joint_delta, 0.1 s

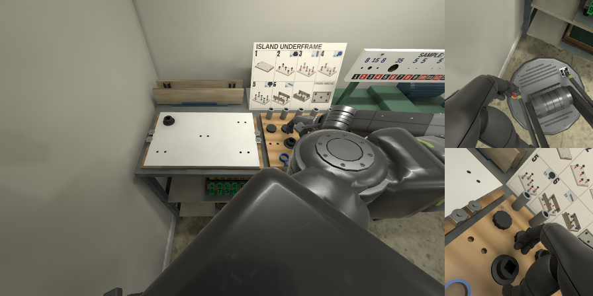R joints 80 137 -116 127 40 -30 54, 129 -566 892, 0 0 -100, 81 -59 0, 57, tips 15 11 124, 24 82 126, 6 83 125, -10 40 66, -22 39 60. L joints -34 10 -4 140 22 -102 28, 101 145 789, -61 -35 -71, -75 -2 66, 96, tips 15 12 123, 21 -106 124, 4 -106 125, -13 -107 122, -28 -104 102. Torso joints 335. Base. Head -46 54. Camera 43 -55 1417, 40 -42 -81, -72 -69 1

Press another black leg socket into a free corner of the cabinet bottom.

R501499500501499498501500t500500500i500501499m500500499r500500500l500500500 L499500500500500501500500 B500500500 E501499
